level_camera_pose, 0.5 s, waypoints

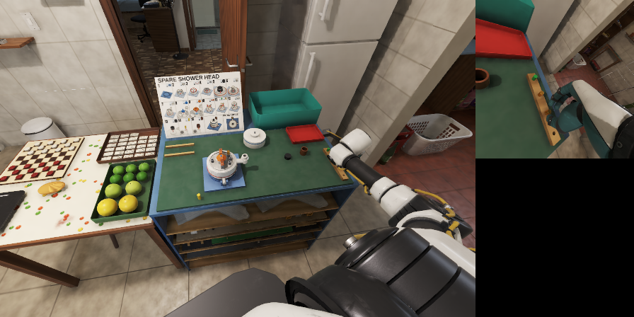R 446 639 572, 0 100 0, 65 0 76, 17, tips 15 31 124, 24 62 125, 6 63 125, -10 40 66, -21 39 60. Base. Camera 701, 0 73 68, 100 0 0
R611660393500600500565500576017t500500500i500500500m500500500r500500500l500500500 B500500500

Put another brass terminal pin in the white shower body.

R612664393500600500565500576017m500499500
